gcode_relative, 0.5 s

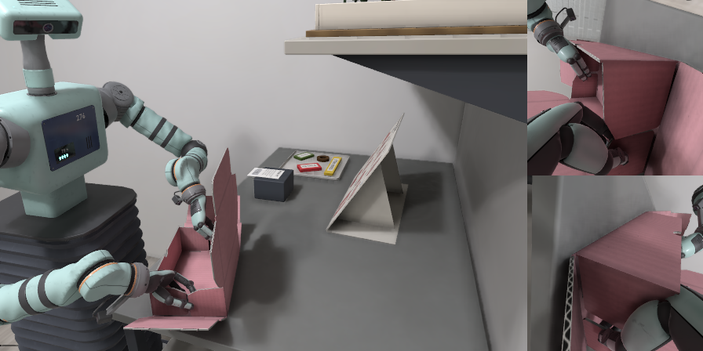R 512 -231 35, 81 3 -59, -10 99 -8, 0, tips 13 29 102, 18 39 104, 3 40 104. L 477 1 47, 59 19 -78, -22 97 7, 0, tips 10 -35 104, 17 -44 105, 2 -44 103. Base. Camera 842 -782 578, -26 88 -39, 96 27 -3

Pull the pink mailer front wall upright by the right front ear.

T1 G91 G1 X-12.6 Y0.3 Z0.1 A-0.1 B0.1 C-4.8 S0.0
T2 G91 G1 X7.2 Y3.2 Z0.2 A-0.3 B-0.1 C-4.5 S0.0
